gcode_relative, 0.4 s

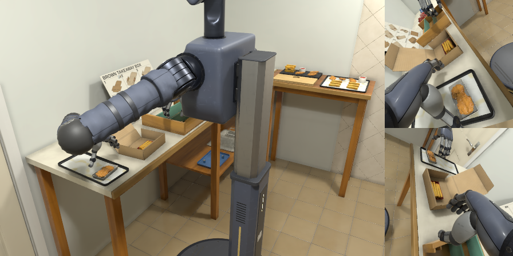R 343 -168 987, 5 6 -100, 58 81 8, 53, tips 15 13 124, 21 81 125, 4 81 125, -12 82 121, -28 84 109. L 413 237 941, 0 -2 -100, -8 100 -2, 96, tips 15 32 111, 21 -125 111, 4 -125 113, -13 -126 109, -29 -119 91. Base. Camera -468 1006 1591, 47 -77 -43, -86 -51 -2

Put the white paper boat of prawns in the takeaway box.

T1 G91 G1 X0.0 Y0.0 Z0.0 A0.0 B0.0 C0.0 S53.0
T2 G91 G1 X-1.7 Y5.7 Z-34.2 A-0.1 B0.0 C2.7 S96.0
T2 M100 (thumb) 0.8 -12.3 8.3
T2 M100 (index) 0.0 17.4 11.3
T2 M100 (middle) 0.0 16.0 11.3
T2 M100 (ring) -0.1 16.5 11.3
T2 M100 (little) 2.1 20.5 16.7
